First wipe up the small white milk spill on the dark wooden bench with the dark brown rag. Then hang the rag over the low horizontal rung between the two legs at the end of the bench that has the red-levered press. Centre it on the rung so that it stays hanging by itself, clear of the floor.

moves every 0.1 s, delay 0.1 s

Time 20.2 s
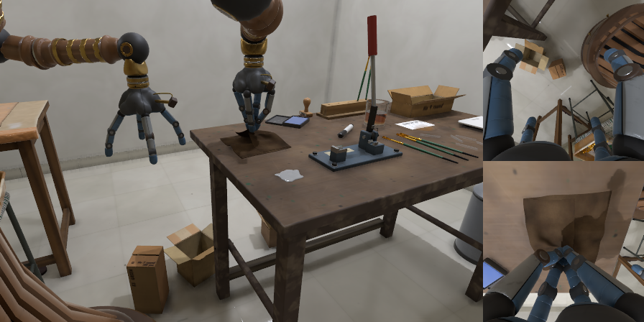C524 R509573484500600500406500535000t500492681i510498684m498511684r491500683e500484381 L427584468500600500542500409195t500610679i610500679m500390679r390500679e323510477

hold
hold
hold
hold
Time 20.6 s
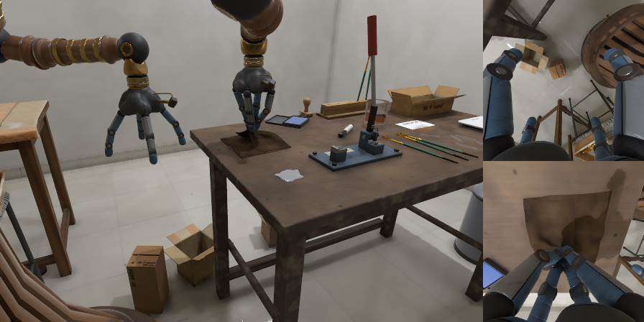C524 R509573484500600500406500535000t500492681i510498684m498511684r491500683e500484381 L427584468500600500542500409195t500610679i610500679m500390679r390500679e323510477

hold
hold
hold
hold
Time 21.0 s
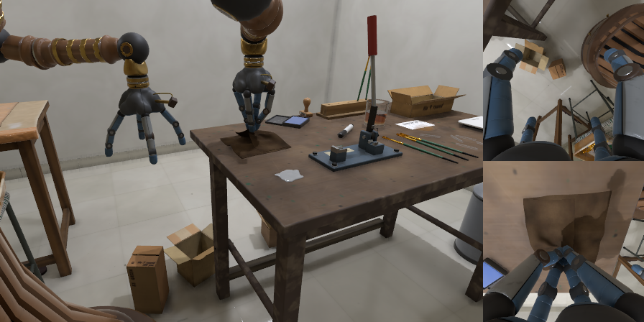C524 R509573484500600500406500535000t500492681i510498684m498511684r491500683e500484381 L427584468500600500542500409195t500610679i610500679m500390679r390500679e323510477

hold
hold
hold
hold
